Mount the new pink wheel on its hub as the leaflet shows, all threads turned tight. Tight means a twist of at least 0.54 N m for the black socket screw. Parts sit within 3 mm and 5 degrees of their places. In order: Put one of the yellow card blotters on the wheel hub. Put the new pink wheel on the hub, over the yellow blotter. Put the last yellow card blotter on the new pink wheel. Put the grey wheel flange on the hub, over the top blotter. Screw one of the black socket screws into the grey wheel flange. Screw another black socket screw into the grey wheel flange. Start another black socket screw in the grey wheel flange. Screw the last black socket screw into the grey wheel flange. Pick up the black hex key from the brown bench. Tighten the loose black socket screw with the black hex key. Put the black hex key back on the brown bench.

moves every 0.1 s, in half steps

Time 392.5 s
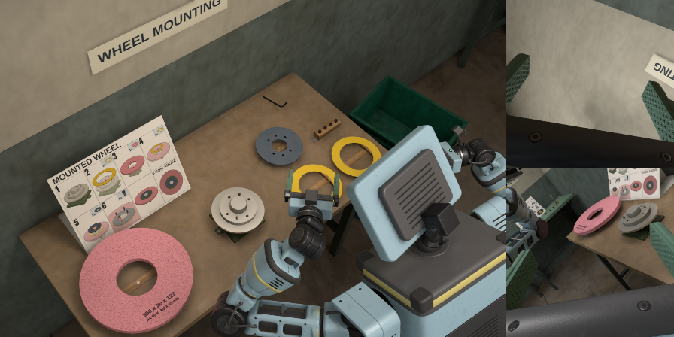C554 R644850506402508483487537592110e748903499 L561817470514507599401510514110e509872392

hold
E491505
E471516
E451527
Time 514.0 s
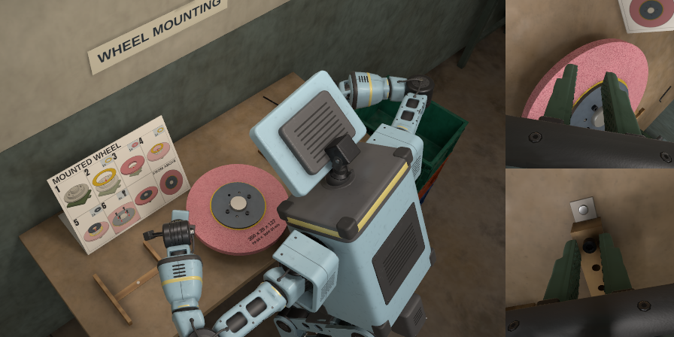C554 R592927599500600500436500577013e668862593 L469889468498581559505441581025e491859363

hold
hold
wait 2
R500480500
R499460498
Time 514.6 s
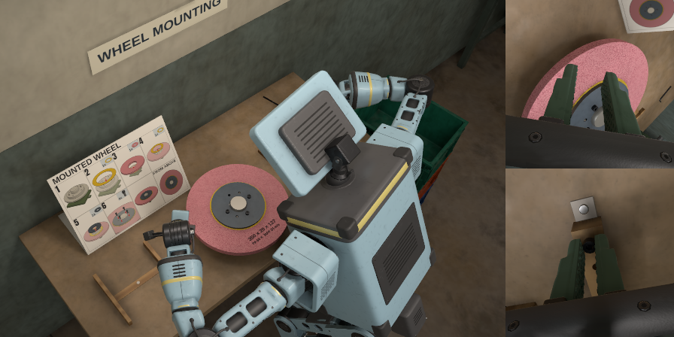C554 R592925599500600500436500577012e668862593 L469889468498581559505441581025e491859363

R499450498
R497450497
R487458488500506500500
R472466474500514500500
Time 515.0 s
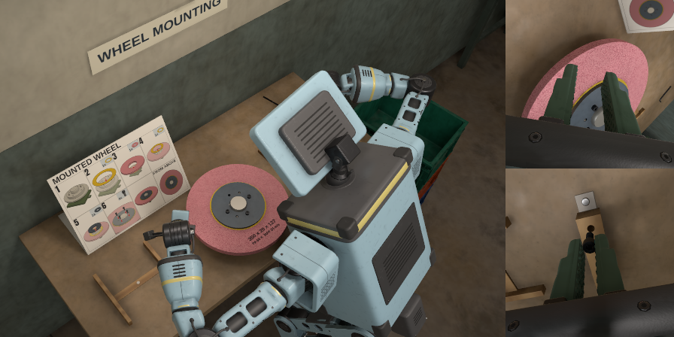C554 R591915598500600500437500578012e668861593 L469889468498581559505441581025e491859363

R452472454500524500500e451494523
R439476439500532500500
R431476433500536500500
R429478430497536500500
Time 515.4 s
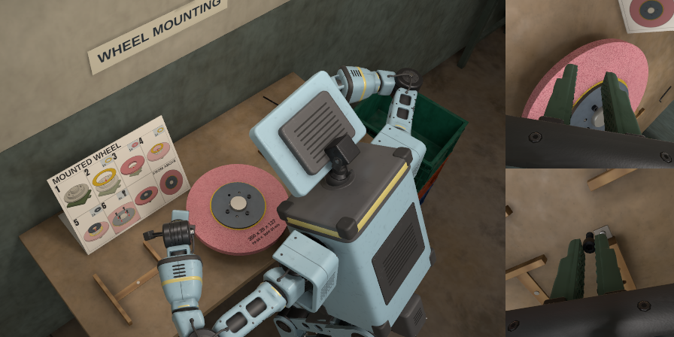C554 R579909586500600501456500590012e654860599 L469889468498581559505441581025e490859363

R430478428497536500500
R430480428500538500500e404492517
R431480430500538500500e400486510
R430482431500538500500
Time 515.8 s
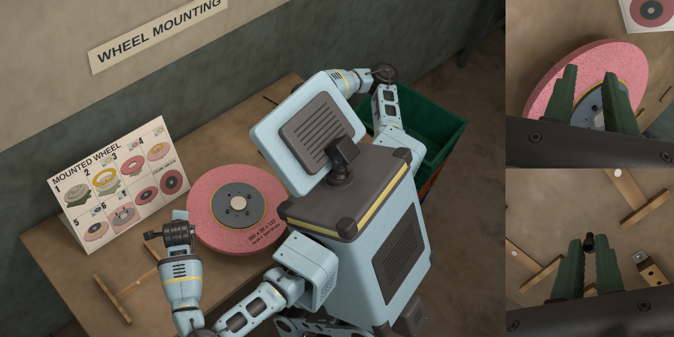C554 R564905570500600500482500598012e633858602 L469889468498581559505441581025e490859363

R430484431500538500500
R429486430500536500500
R429488430498536501500
R431492430498538501500e405486476
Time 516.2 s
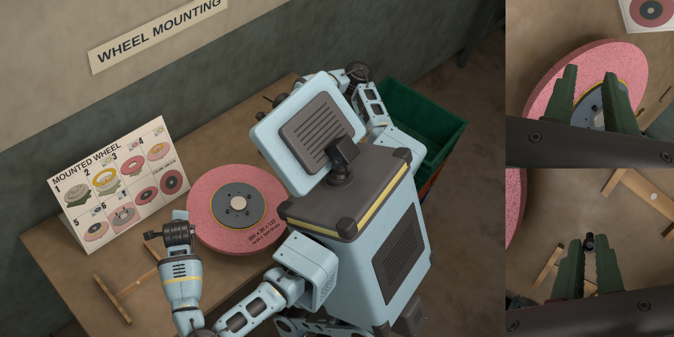C554 R548902555500600500509500600012e610857600 L469889468498581559505441581025e490859363

R431494430500538500500
R430496431500536500500
R430498431500536500500
R431498430501538502500
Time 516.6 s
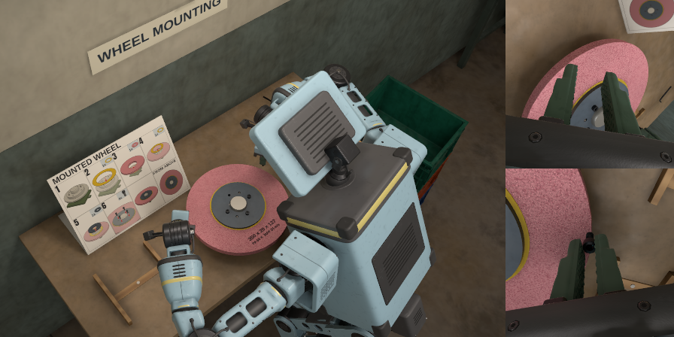C554 R533901540501600500536500593012e589854592 L469889468498581559505441581025e490859363

R433500431501538502500
R433502431500536500500
R430504431500536500500
R431504433500536500500e433490434
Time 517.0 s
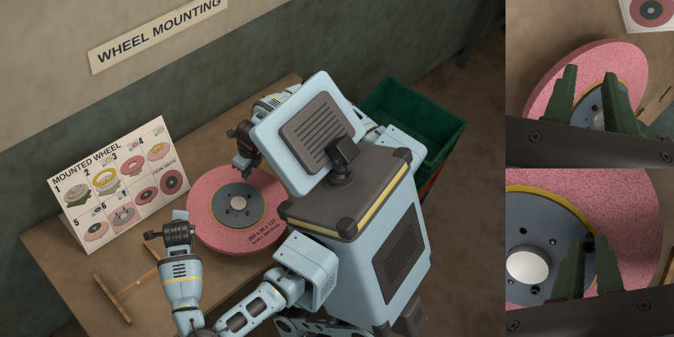C554 R520901527501600500558500582012e572854579 L469889468498581559505441581025e490859363

R438504437500534503500
R447506445500528503500
R467518468500518500500
R485528486
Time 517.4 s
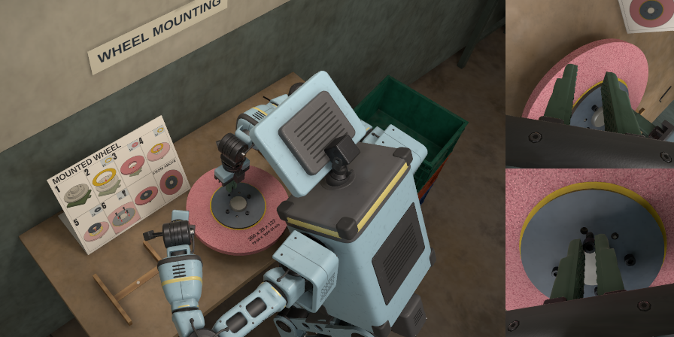C554 R507903514500600500576499565012e562853567 L469889468498581559505441581025e490859363

R497522497
hold
hold
R501500502500500500500
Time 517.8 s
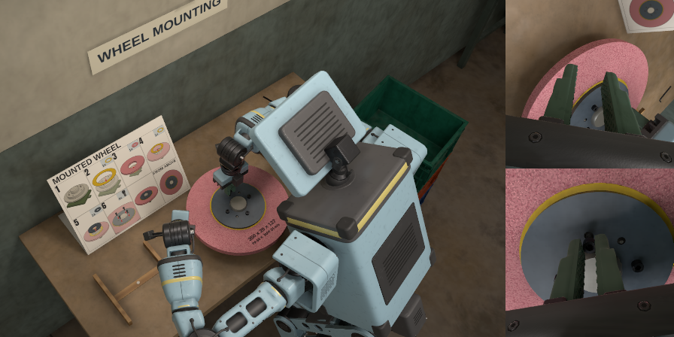C554 R507906514500600500576500565012e562855567 L469889468498581559505441581025e491859363

hold
R500498500
R499498498
R499502498
R499508498
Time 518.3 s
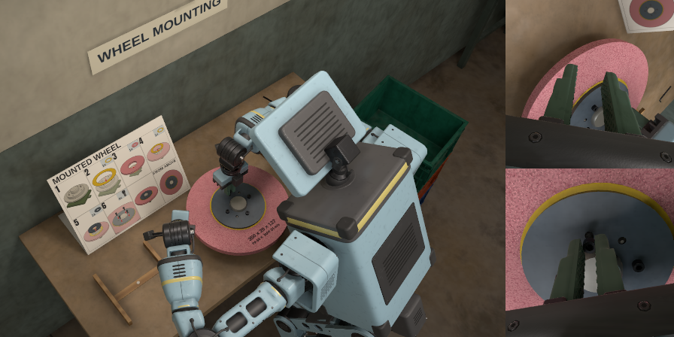C554 R506906513500600500576500565012e562855567 L469889468498581559505441581025e491859363

R500510500
R500510500
R500510500
R500510500
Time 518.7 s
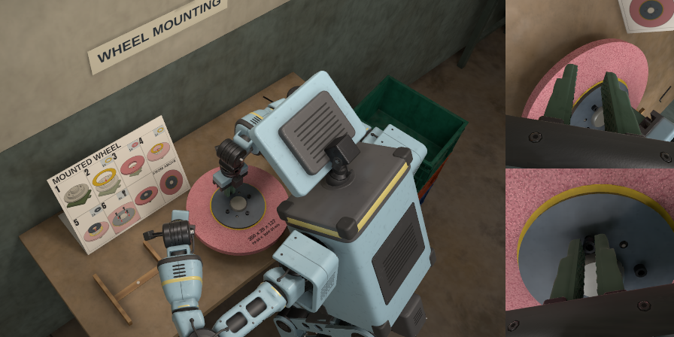C554 R506908513500600500576500565012e561856567 L469889468498581559505441581025e491859363

R500510500
R501508502
R500500500
hold
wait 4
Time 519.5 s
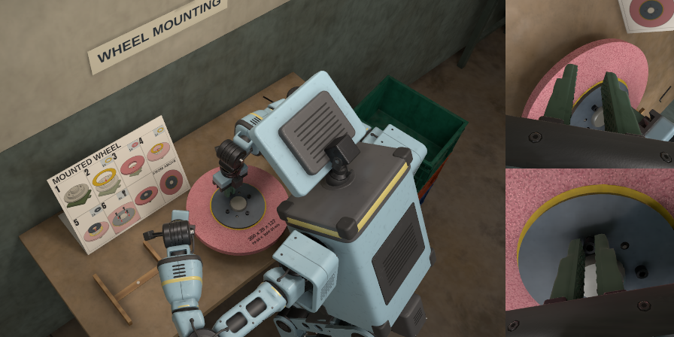C554 R506909513500600500576500565012e561856567 L469889468498581559505441581025e491859363

R501506502500500500510
R501510502500500500503
R496510498
R493506492
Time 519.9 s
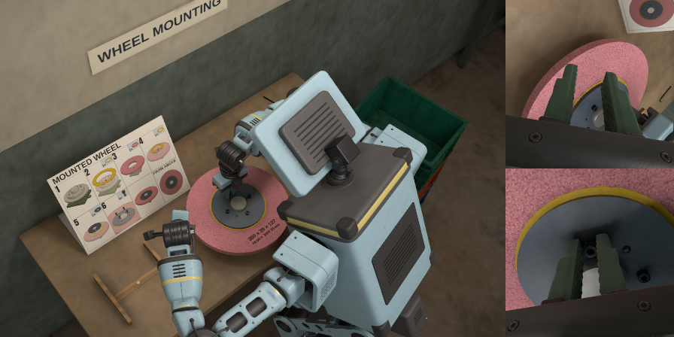C554 R506910513500600500576500565016e561857567 L469889468498581559505441581025e490859363

R500504484
R507502481
R515500493
R518500508
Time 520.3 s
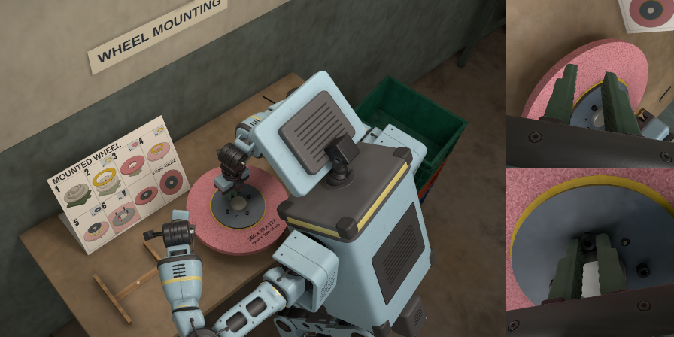C554 R508911512500600500576500565015e561857567 L469889468498581559505441581025e491859363

R501500531
R481500543
R471500530
R477500501
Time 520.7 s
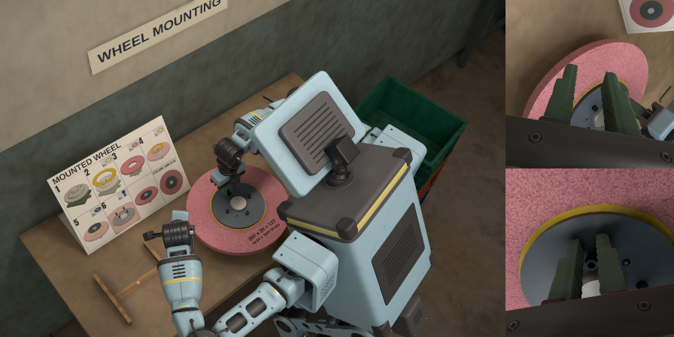C554 R504911516500600499576501565015e562858568 L469889468498581559505441581025e491859363

R502500472
R524500461
R537500473
R527498501
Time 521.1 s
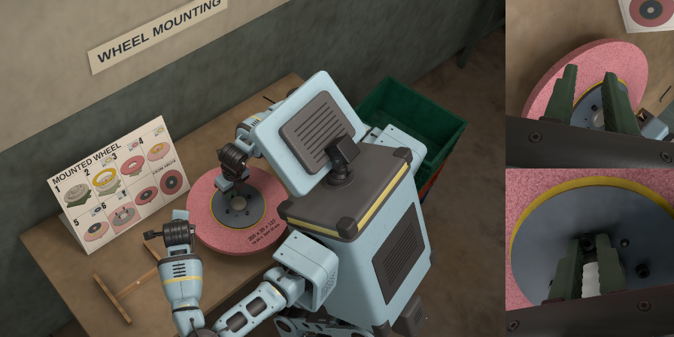C554 R508911512499600500576500565016e561857567 L469889468498581559505441581025e490859363

R499500530
R481500543
R471500530
R477500504
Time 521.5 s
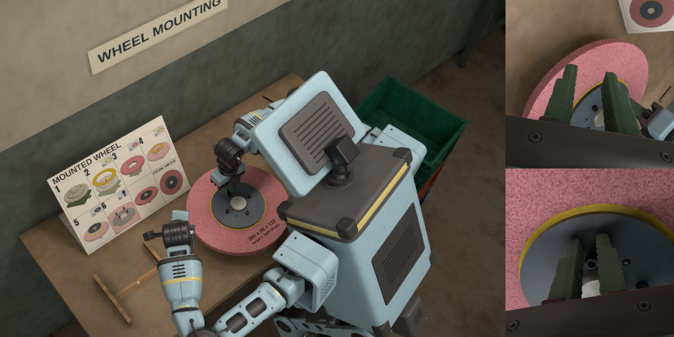C554 R504911516500600499576501565015e562858568 L469889468498581559505441581025e491859363

R501500473
R524500461
R537498473
R527498501
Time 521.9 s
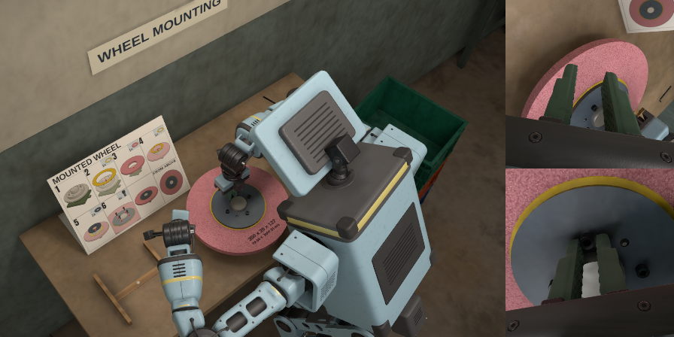C554 R508910512500600500576500565016e561858567 L469889468498581559505441581025e490859363

R499500530
R481502543
R471502530
R477502504
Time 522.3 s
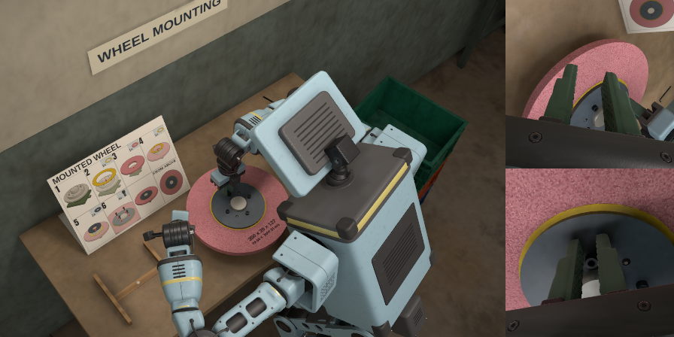C554 R504911516500600499576501565015e562858568 L469889468498581559505441581025e491859363

R501500473
R524498461
R537498473
R527498501
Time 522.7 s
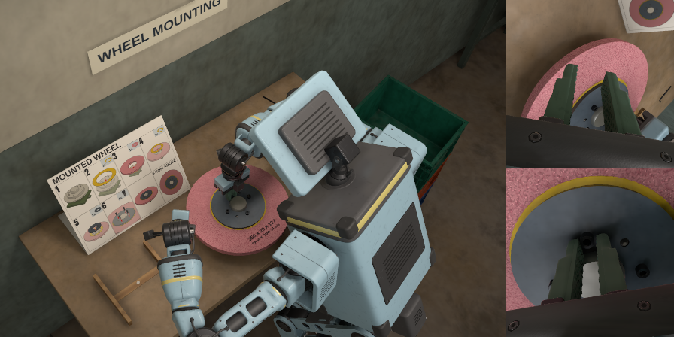C554 R508911512499600500576500565016e561858567 L469889468498581559505441581025e490859363

R499500530
R481500543
R471502530
R477502504
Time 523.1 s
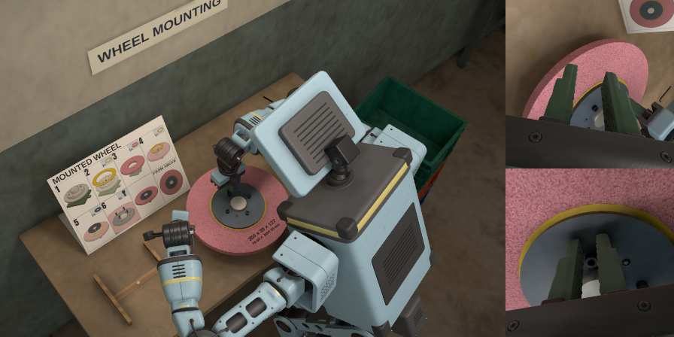C554 R504911516500600499576501565015e562858568 L469889468498581559505441581025e491859363

R501500473
R524498461
R535498473
R528498499
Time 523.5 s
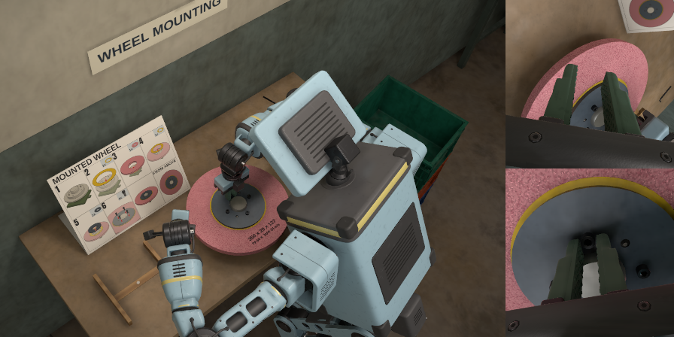C554 R508910512500600500576500565016e561858567 L469889468498581559505441581025e490859363

R502500530
R481502543
R471502530
R475502505
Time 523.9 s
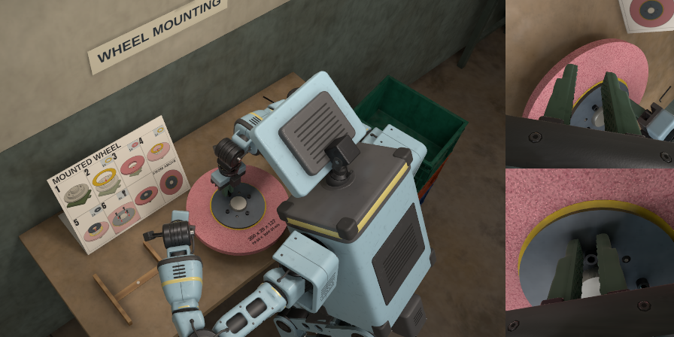C554 R505911516500600499576501566015e562858568 L469889468498581559505441581025e491859363

R497500479
R522498465
R536498471
R530498498e514494519
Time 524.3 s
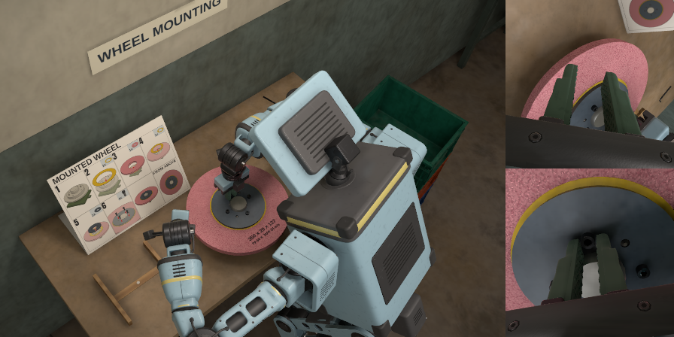C554 R508910512499600500576500565016e561858567 L469889468498581559505441581025e490859363

R502500530
R481502543
R469502532
R474502507
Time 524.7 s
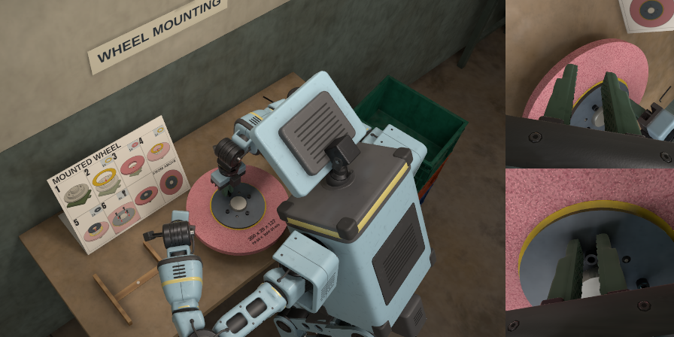C554 R504911516500600499576501565015e562858568 L469889468498581559505441581025e491859363

R499500477
R524500463
R536498471
R532498494
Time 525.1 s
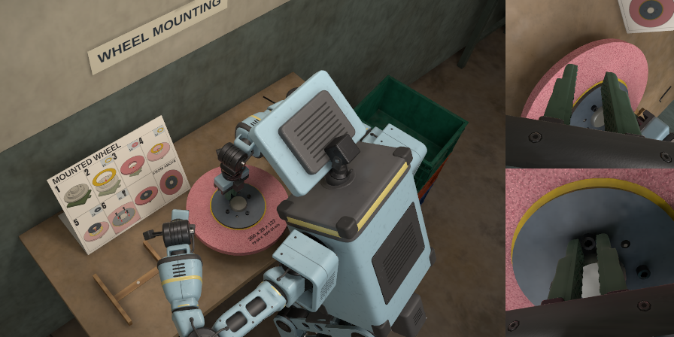C554 R508910512500600500576500565016e561857567 L469889468498581559505441581025e490859363

R504500529
R481502543
R479502528
R490502503
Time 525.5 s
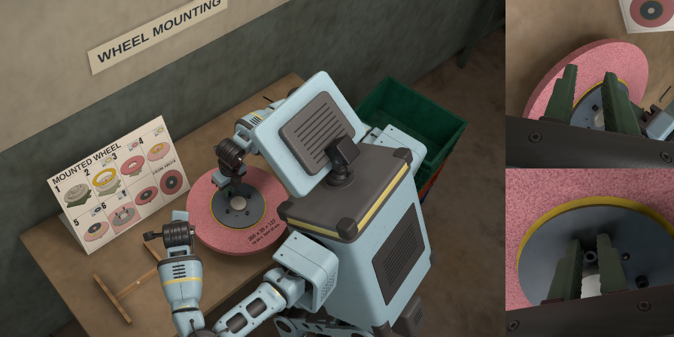C554 R505910515500600499576501565015e562858568 L469889468498581559505441581025e491859363

R503502492
R509500489
R508500493
hold
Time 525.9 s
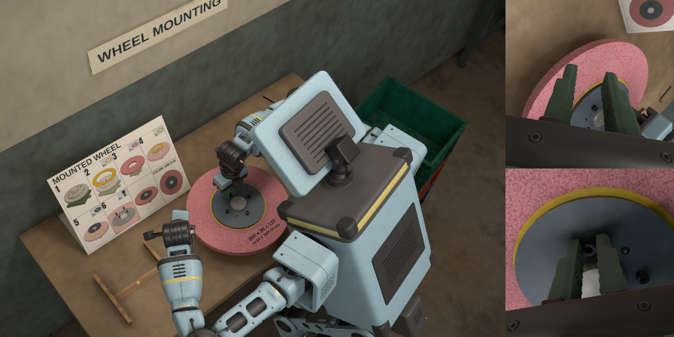C554 R506911514500600500576500565015e562858567 L469889468498581559505441581025e490859363

R501500502
hold
R501494502500500500509
R500470503500498500500
R502448509500494500500
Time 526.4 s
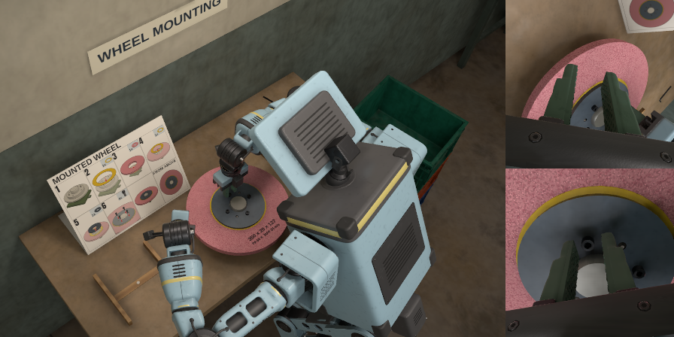C554 R507906514500600500575500566024e562856567 L469889468498581559505441581025e491859363

R508458525499480498500
R513482542499468496500
R516498552499462496500
R517500554499462496500
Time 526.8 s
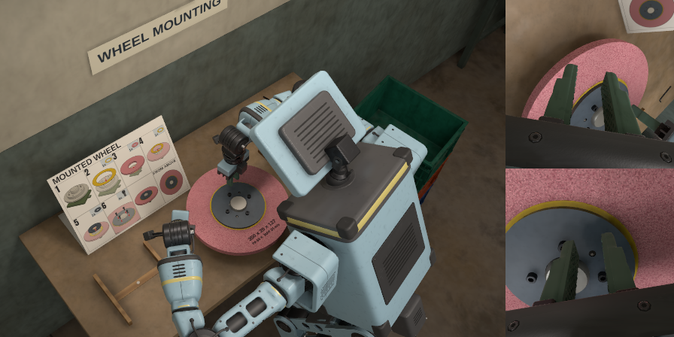C554 R510902523503600499557499582024e566854572 L469889468498581559505441581025e491859363

R518500551499462496500
R518498551499462496500
R516498552499462496500
R516500552499462496500
